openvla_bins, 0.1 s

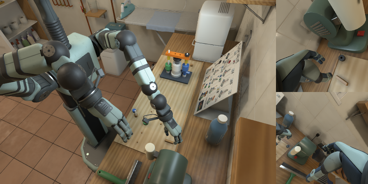R -65 105 539, 9 66 75, 82 38 -44, 81, tips 13 -10 103, 18 89 104, 3 90 105, -11 90 102. L 158 215 818, 9 66 75, -66 -52 54, 40, tips 13 -13 104, 20 -66 105, 6 -65 105, -8 -34 55. Base. Camera 883, -9 -66 -75

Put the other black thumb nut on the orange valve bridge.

128 128 128 128 128 128 255 128 128 128 128 128 128 128 128 128 128 128 128 125 143 126 129 130 130 125 128 128 128 128 128 128 128 128 128 128 128 128 128 128 128
